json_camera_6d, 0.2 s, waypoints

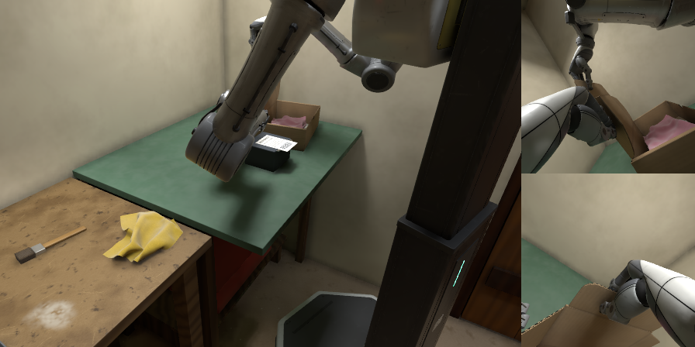R -9 -416 1207, -16 81 57, -82 -43 38, 0, tips 17 41 134, 24 53 135, 6 57 136, -10 63 131. L -13 -241 1173, 15 22 96, -17 97 -19, 0, tips 17 -44 135, 20 -54 135, 7 -48 70, -11 -46 62. Base. Camera 1350, 3 -87 -50
{"right": {"position": [-0.009, -0.416, 1.207], "rotation": [-0.552, 0.406, -0.729, -0.818, -0.431, 0.380], "gripper": 0.000, "thumb": [0.017, 0.041, 0.134], "index": [0.024, 0.053, 0.135], "middle": [0.006, 0.057, 0.136], "ring": [-0.010, 0.063, 0.131]}, "left": {"position": [-0.013, -0.241, 1.173], "rotation": [0.974, 0.136, -0.181, -0.171, 0.966, -0.193], "gripper": 0.000, "thumb": [0.017, -0.044, 0.135], "index": [0.020, -0.054, 0.135], "middle": [0.007, -0.048, 0.070], "ring": [-0.011, -0.046, 0.062]}, "base": [0.000, 0.000, 0.000]}

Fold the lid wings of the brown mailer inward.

{"right": {"position": [-0.010, -0.412, 1.208], "rotation": [-0.559, 0.403, -0.725, -0.814, -0.434, 0.386], "gripper": 0.000, "thumb": [0.015, 0.076, 0.117], "index": [0.022, 0.042, 0.130], "middle": [0.005, 0.046, 0.130], "ring": [-0.011, 0.048, 0.124]}, "left": {"position": [-0.004, -0.242, 1.168], "rotation": [0.983, 0.115, -0.145, -0.142, 0.970, -0.199], "gripper": 0.000, "thumb": [0.020, -0.073, 0.121], "index": [0.023, -0.027, 0.121], "middle": [0.007, -0.048, 0.069], "ring": [-0.011, -0.046, 0.061]}, "base": [0.000, 0.000, 0.000]}
